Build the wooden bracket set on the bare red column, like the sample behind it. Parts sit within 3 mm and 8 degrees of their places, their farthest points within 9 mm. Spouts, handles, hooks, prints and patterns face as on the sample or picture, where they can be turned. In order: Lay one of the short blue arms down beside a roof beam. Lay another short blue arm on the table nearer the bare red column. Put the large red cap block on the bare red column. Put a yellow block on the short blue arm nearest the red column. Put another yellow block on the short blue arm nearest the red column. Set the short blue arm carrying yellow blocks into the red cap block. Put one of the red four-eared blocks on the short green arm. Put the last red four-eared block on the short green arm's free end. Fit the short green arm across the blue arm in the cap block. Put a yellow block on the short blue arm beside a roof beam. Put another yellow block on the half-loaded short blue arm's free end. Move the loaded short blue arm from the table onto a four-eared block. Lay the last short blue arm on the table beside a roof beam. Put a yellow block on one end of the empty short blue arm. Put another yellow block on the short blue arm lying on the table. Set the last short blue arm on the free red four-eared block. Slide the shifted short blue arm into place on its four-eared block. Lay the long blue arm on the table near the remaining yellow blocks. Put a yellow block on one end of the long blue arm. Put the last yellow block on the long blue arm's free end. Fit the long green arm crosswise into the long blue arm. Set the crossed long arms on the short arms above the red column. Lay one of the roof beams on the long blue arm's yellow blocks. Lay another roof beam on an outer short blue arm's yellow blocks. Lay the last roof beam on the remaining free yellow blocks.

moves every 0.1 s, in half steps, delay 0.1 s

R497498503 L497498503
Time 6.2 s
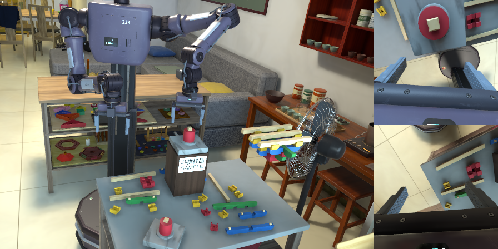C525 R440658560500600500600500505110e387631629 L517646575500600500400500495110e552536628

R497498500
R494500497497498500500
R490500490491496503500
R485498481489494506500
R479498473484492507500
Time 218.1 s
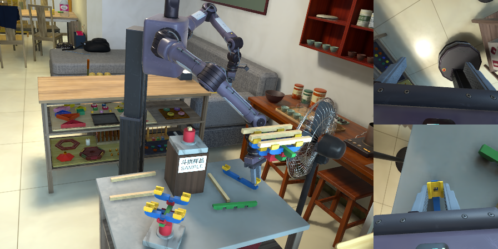C525 R603705562518597482431500428027e535588559 L586657738500600500485500401110e541547782

R499510504
R499508501
R499504499
R497502500
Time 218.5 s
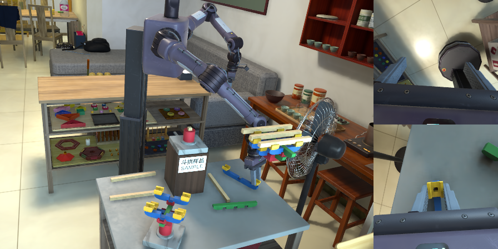C525 R603707562518597482431499428027e536590561 L586657738500600500485500401110e541547782

hold
hold
R497500500500500500511
hold
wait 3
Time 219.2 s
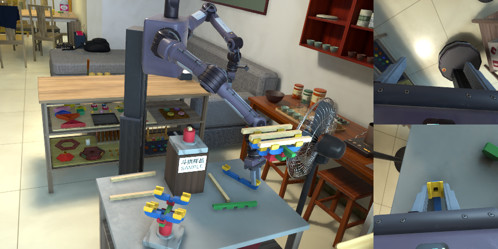C525 R603708562518597482431499428027e536590561 L586657738500600500485500401110e541547782

hold
hold
hold
R497474497
R496454496
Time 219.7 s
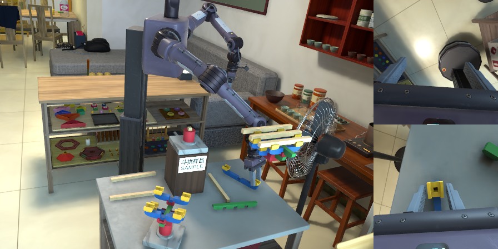C525 R603708562518597482431499428038e536590561 L586657738500600500485500401110e541547782

R496464496
R496488499501500501500
hold
hold
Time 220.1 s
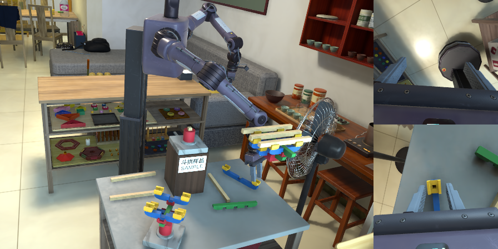C525 R603702561517597482431499428038e534586558 L586657738500600500485500401110e541547782

hold
hold
L497500500
R497496500e506502503 L497506500e506508494
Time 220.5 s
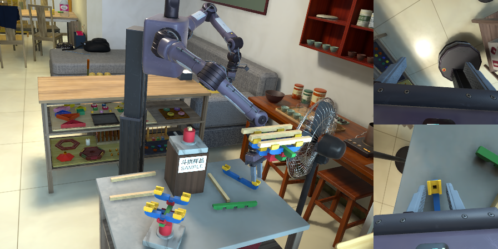C525 R603702562517597482431499428038e535586558 L586657738500600500485500401110e541547782

Re503504500 L497516500e504516496
Re500510497 L497522500e504524496
Re499514496 L499526501e504528496
Re497518494 L497532500e504532496
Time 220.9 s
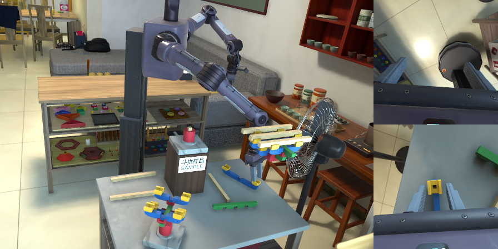C525 R603702562517597482431499428038e534587557 L586661738500600500485500401110e541551782

Re496520493 L497534500e506536497
Re497520494 L497534500e506536497
Re499520496 L497532500e506532494
R497500500e497518497 L497530500e506530494
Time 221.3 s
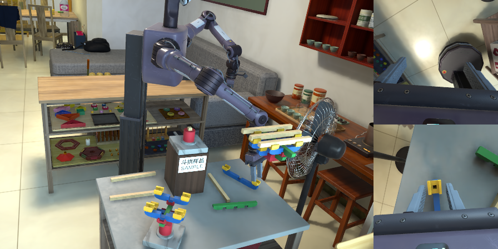C525 R603701562517597482431499428038e532591555 L586669738500600500485500401110e541559782

Re500516500 L497524500e504524496
L499516501e504518499
L499508501
hold
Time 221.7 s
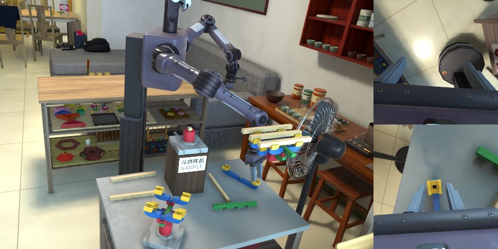C525 R603702561517597482431499428038e531593554 L586674738500600500485500401110e541565783

hold
hold
R496496501506500506475 L497498500
R496492501511500511500
R500490500515500516500
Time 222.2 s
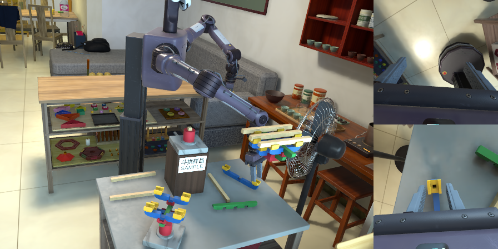C525 R603701562515598484431499428038e531593554 L586674738500600500485500401110e541565783

R503492500520500520500
R503494500521500521500
R503496497520500520500
R501502499518500519500
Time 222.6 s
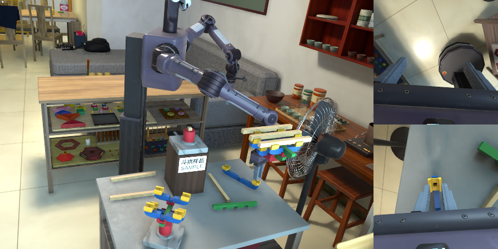C525 R603700562501600498431499428014e537594559 L586674738500600500485500401110e541565783

R499504501515500516500
R497504503510500510500
R496504501506500506500
R494502500503500503500
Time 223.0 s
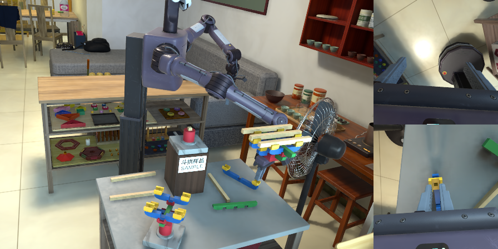C525 R604701561489599510431499428013e545598569 L586674738500600500485500401110e541565783

R494500500
hold
hold
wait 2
R493498501
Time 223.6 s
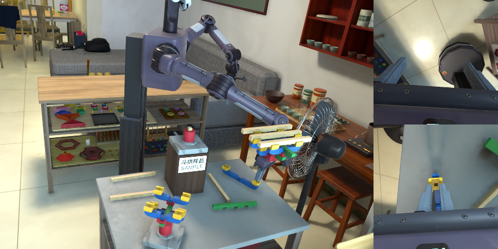C525 R604701561488599511431499428013e546600571 L586674738500600500485500401110e541565783

hold
hold
hold
R494506503503500500500
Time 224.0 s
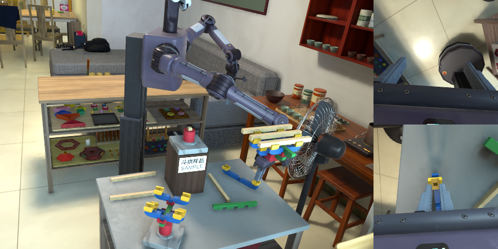C525 R604701561488599511431499428013e546599570 L586674738500600500485500401110e541565783

R494514503
R496516501
R496512499
R496510499
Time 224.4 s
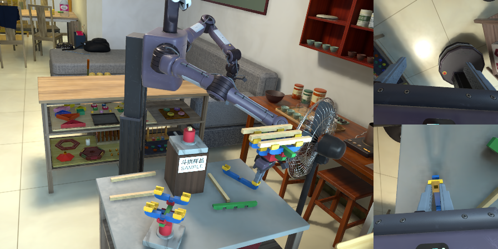C525 R604704562488599512431500428013e546602572 L586674738500600500485500401110e541565783

R497512500
R494520503
R491526506
R489526506
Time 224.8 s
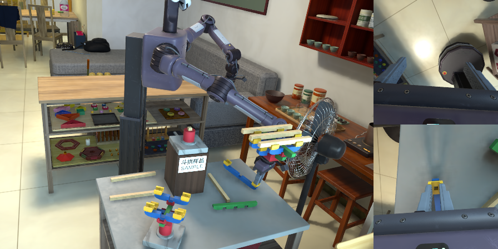C525 R604706562488599512431500428013e547604575 L586674738500600500485500401110e541565783

R487532507
R487534507
hold
hold
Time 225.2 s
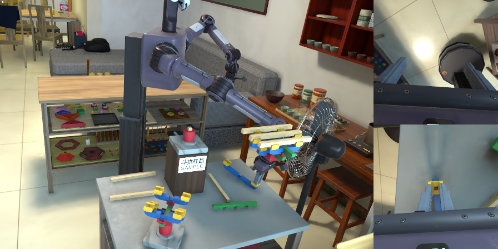C525 R604706562489599512430501428013e548605575 L586674738500600500485500401110e542565782

R491518503
R493504501499500499500
R493502501492500491500
R491500506485500484500
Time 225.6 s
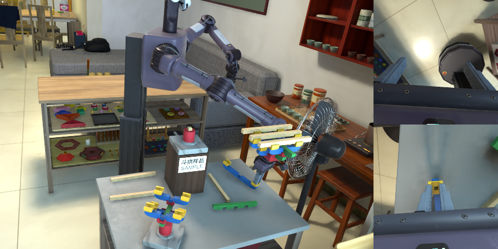C525 R604706562489599511431500428013e547604574 L587675738500600500485500401110e542565782

R490498507483500483500
R491494506485500484500
R494474503
R496452501497498497518
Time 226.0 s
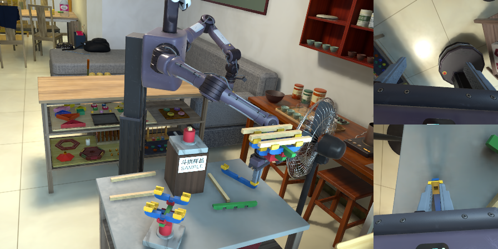C525 R602705563500600499431499428013e538599561 L586674738500600500485500401110e541565783

R487450496499492499500
R475458486499484496500
R456470473499474493500
R442480464499468490500
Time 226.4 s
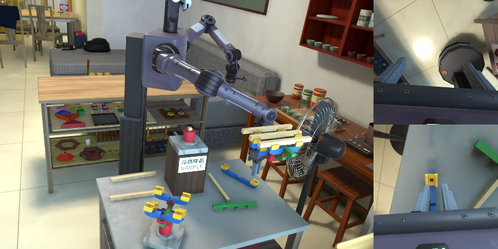C525 R599695561503600498438500422029e532593555 L586674738500600500485500401110e541565783

R435490460499466490500
R437496461497464491500
R438502463499464493500
R440504461499466493500
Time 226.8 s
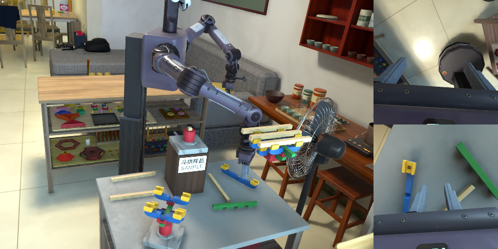C525 R585693552510599498461502408031e515589544 L586674738500600500485500401110e541565783

R438506460497466491500
R441506460499464490500
R443508456499464490500
R451510450497466491500
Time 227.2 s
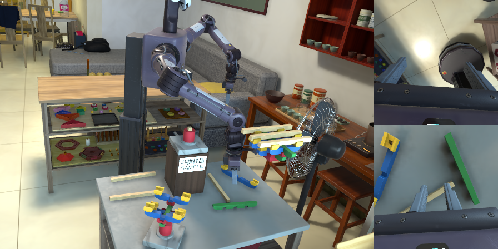C525 R572695543517599501487503401031e497589538 L586674738500600500485500401110e541565782

R468514444497466491500
R487518440497466491500
R503520446497468491500
R513524459499474493500
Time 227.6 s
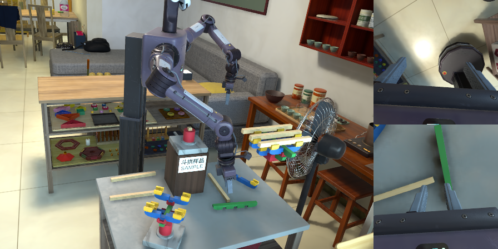C525 R567699530523597504514501401031e488590537 L586674738500600500485500401110e542565782

R513526476499486496500
R506524489
R501512496500498500500
hold
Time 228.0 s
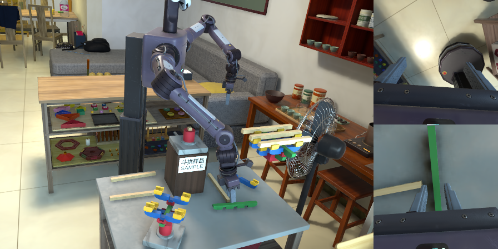C525 R569704525525597506523500403031e493592538 L586674737500600500485500401110e542565782

hold
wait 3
R500498503
hold
R500498503
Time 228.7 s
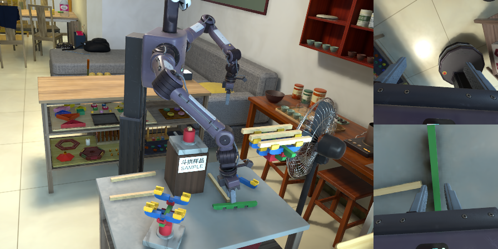C525 R570704525525597506523500403031e493592538 L586674737500600500485500401110e542565782

hold
hold
hold
R497516500
R497532500499502499500
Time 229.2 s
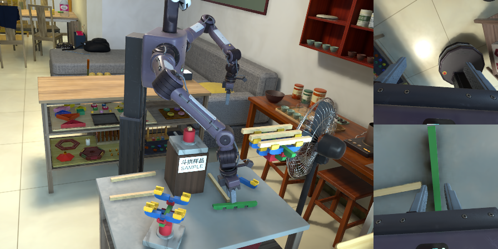C525 R570704525525597506523500403031e494592538 L586674738500600500485500401110e542565782

R497536500
R499532501500500500469
R499522501
R499512501
